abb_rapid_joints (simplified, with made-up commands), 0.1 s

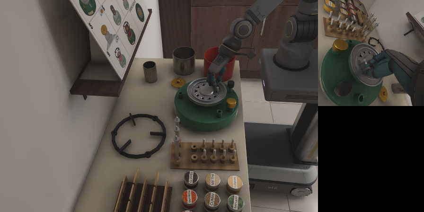R joints -99 4 -68 128 33 16 -37, 388 244 121, 0 0 -100, 76 65 0, 0, tips 13 33 105, 20 48 106, 6 43 105. Torso joints 498. Base. Camera 427 1001 775, 17 -68 -71, -98 -16 -9
MoveAbsJ [-99.5,4.5,-68.0,127.7,33.2,15.9,-36.7], v10, fine, tool0;
g_MoveTo 0.2;
Set_thumb [12.8,32.6,104.6];
Set_index [20.2,48.2,105.5];
Set_middle [5.8,42.6,104.9];
Set_torso [497.8];
Set_base [0.0,0.0,0.0];

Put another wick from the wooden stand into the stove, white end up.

MoveAbsJ [-102.2,3.4,-70.3,127.4,28.6,16.2,-32.5], v150, fine, tool0;
g_MoveTo 0.0;
Set_middle [5.8,42.2,104.7];
Set_base [0.0,0.1,0.0];
